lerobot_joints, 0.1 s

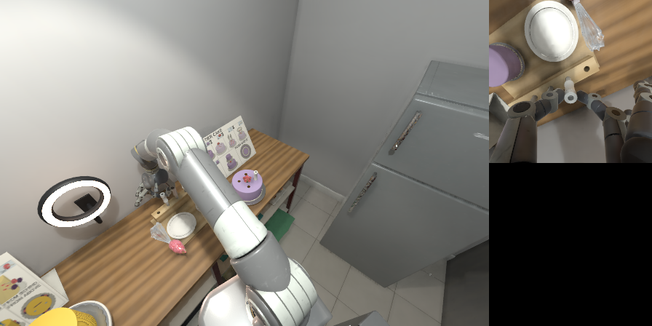R joints -11 58 7 69 -20 60 -79, 726 187 164, 1 5 -100, 18 98 5, 18, tips 0 -22 175, 30 115 165, 0 20 177, -30 115 165. Torso joints 930. Base. Camera 11 116 962, 62 -35 -70, -50 -87 0
{"j1.pos": -11.0, "j2.pos": 58.2, "j3.pos": 6.6, "j4.pos": 69.3, "j5.pos": -20.1, "j6.pos": 60.3, "j7.pos": -78.9, "grip.pos": 12, "thumb_x.pos": 0.0, "thumb_y.pos": -21.9, "thumb_z.pos": 175.4, "index_x.pos": 30.3, "index_y.pos": 114.7, "index_z.pos": 165.0, "middle_x.pos": 0.0, "middle_y.pos": 19.8, "middle_z.pos": 177.2, "ring_x.pos": -30.3, "ring_y.pos": 114.6, "ring_z.pos": 165.0, "t1.pos": 929.9, "forward.pos": 0.0, "left.pos": 0.0, "turn_left.pos": 0.0}

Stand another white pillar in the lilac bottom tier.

{"j1.pos": -10.9, "j2.pos": 58.2, "j3.pos": 6.6, "j4.pos": 69.3, "j5.pos": -20.1, "j6.pos": 60.3, "j7.pos": -78.9, "grip.pos": 2, "thumb_x.pos": 0.0, "thumb_y.pos": -11.5, "thumb_z.pos": 171.8, "index_x.pos": 30.3, "index_y.pos": 106.7, "index_z.pos": 170.0, "middle_x.pos": 0.0, "middle_y.pos": 4.4, "middle_z.pos": 171.6, "ring_x.pos": -30.3, "ring_y.pos": 106.7, "ring_z.pos": 170.0, "t1.pos": 929.9, "forward.pos": 0.0, "left.pos": 0.0, "turn_left.pos": 0.0}
